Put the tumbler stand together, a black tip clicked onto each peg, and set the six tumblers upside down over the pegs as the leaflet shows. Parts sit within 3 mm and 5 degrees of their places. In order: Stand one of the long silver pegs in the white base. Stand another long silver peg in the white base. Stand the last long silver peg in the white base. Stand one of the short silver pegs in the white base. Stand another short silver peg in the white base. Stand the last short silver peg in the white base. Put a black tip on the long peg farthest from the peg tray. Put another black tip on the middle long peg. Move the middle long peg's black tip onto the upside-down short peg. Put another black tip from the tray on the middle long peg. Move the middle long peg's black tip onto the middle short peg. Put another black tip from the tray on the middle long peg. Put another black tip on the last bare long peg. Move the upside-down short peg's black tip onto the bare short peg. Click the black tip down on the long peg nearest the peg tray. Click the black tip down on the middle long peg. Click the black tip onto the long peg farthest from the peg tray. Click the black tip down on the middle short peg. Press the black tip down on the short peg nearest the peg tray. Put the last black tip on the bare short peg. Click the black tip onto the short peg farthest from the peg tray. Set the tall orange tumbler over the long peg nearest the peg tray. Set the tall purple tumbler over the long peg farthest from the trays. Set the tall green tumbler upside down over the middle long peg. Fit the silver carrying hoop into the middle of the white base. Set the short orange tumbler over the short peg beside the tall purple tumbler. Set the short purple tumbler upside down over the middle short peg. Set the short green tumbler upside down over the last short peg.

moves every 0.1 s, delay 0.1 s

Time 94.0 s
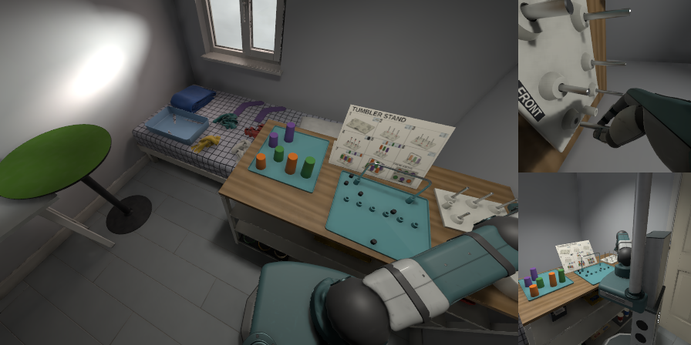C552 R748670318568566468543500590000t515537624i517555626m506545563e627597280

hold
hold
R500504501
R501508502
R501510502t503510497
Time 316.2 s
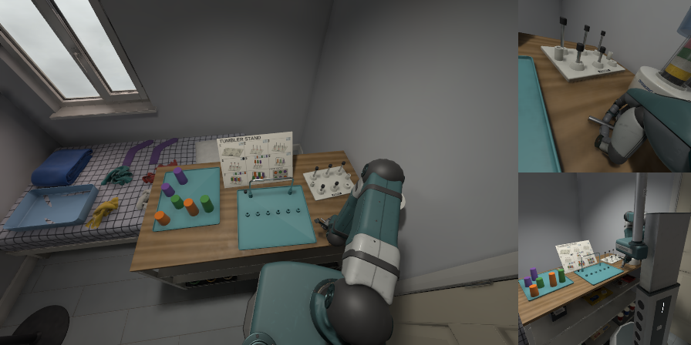C552 R588740349478593529579499561000t516537604i519557606m506545563e586606328

R499506499506508505500
R499506499506507504500
R499506499507507504500
R499506499507507504500
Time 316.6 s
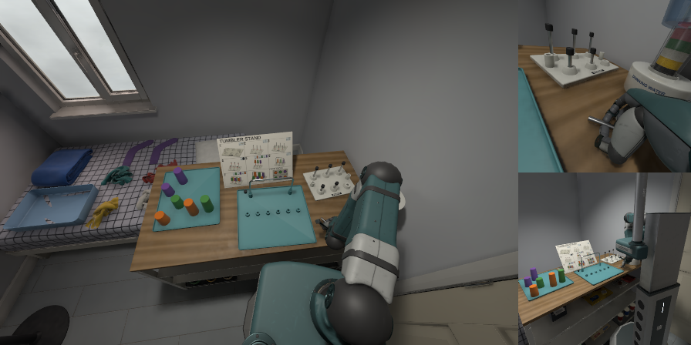C552 R588740350476589539584499553000t517537604i519557606m506545563e587609329

R499506499507507504500
R499506499507506504500
R499506499507506504500
R499506499507506504500
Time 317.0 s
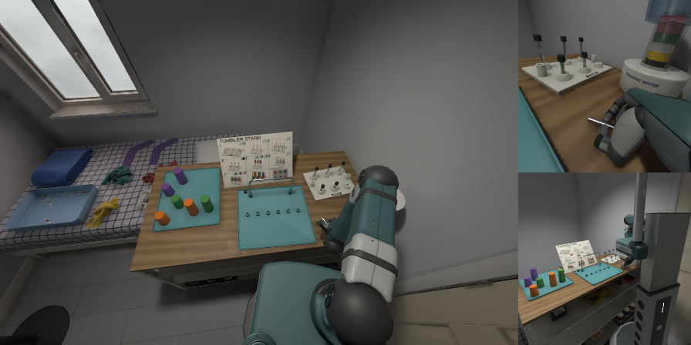C552 R588740350476582551590499544000t517537604i519557606m506545563e587614329

R499506498507506504500
R499506498508505504500
R499506499508505504500
R499506499507504503500
